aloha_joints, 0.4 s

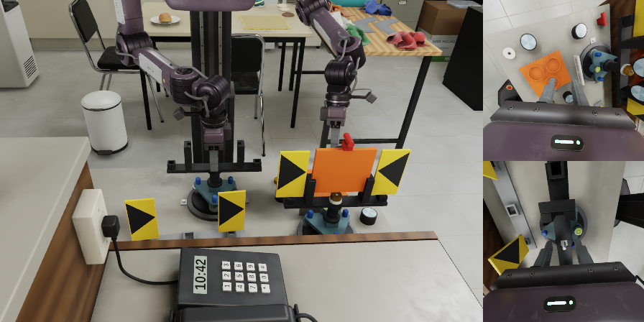R joints -4 2 -34 96 -31 -92 -25, 336 1 149, 0 0 -100, -100 1 0, 44. L joints -41 19 22 118 -48 -50 -66, 298 347 163, 32 0 -95, 89 -36 30, 32. Torso joints 930. Base. Camera 1193 -2 764, -81 7 -58, 7 100 3
[-0.716, 0.333, 0.387, 2.055, -0.832, -0.874, -1.156, 0.29, -0.074, 0.037, -0.588, 1.675, -0.535, -1.598, -0.442, 0.40, 0.930, 0.000, 0.000, 0.000]

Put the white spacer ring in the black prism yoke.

[-0.725, 0.429, 0.419, 1.850, -0.939, -0.815, -1.212, 0.41, -0.157, -0.062, -0.489, 1.925, -0.567, -1.837, -0.539, 0.40, 0.931, 0.000, 0.000, 0.000]
